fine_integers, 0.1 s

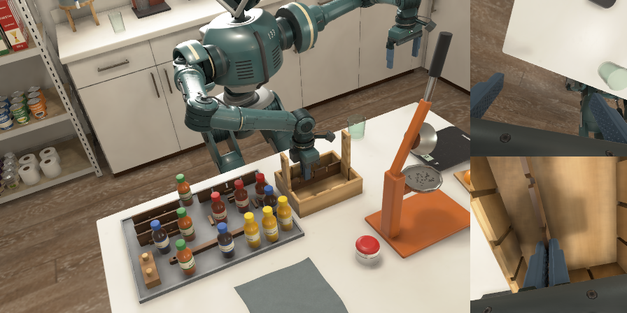R 435 -61 807, 0 0 -100, 99 -16 0, 4. L 345 443 999, 0 0 -100, 0 -100 0, 110. Base. Camera 1293 -668 1720, -73 32 -61, 50 85 -15
43495,-6096,80713,23867,20412,-28,384,34517,44293,99885,31414,-3,1,11000,0,0,0

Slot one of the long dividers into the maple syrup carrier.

43490,-6090,80627,23859,20421,-23,1577,34517,44289,99881,31413,-4,1,11000,-9,-12,-1
